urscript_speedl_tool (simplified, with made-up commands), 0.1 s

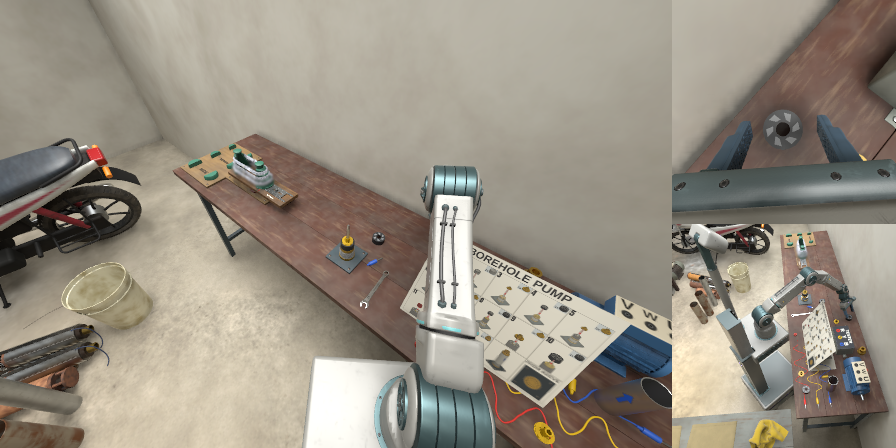R 447 727 660, 51 86 4, 9 0 -100, 70. Base. Camera 794, 0 73 69, 100 0 0

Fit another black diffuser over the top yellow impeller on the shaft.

speedl(in_tool([0.000, 0.000, 0.000, 0.00, 0.00, 0.00]), a=5)
rq_move(93)
set_base([0.000, 0.000, 0.00])
